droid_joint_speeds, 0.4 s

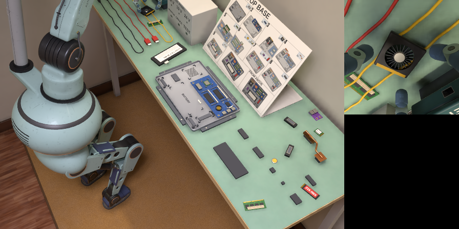R joints -18 27 90 -4 52 19, 494 163 36, 0 0 -100, 100 2 0, 76, tips 0 -46 146, 40 23 147, -39 23 147. Torso joints 153. Base. Camera -517 -1050 1199, 44 45 -78, 72 -69 0

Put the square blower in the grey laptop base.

[0.00, 0.03, 0.02, 0.00, -0.06, 0.01, 0.47, 0.000, 0.000, 0.000, 0.000, 0.000, 0.000, 0.000, 0.000, 0.000, 0.000, 0.000, 0.000, 0.000]
